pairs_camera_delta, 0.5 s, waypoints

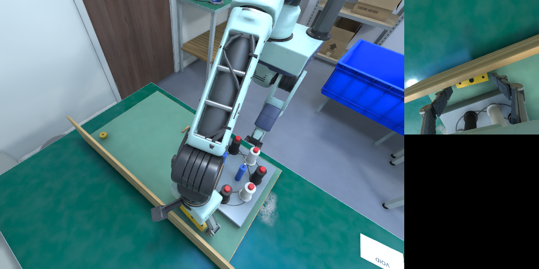R -22 220 513, -6 59 80, -71 -59 39, 108. Base. Camera 589, 6 -59 -80

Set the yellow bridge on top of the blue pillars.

position x=-2 y=+10 z=+14 rotation rx=+0.0 ry=-0.3 rz=-0.4 | base forward=+0 left=+0 turn_left=+0.0
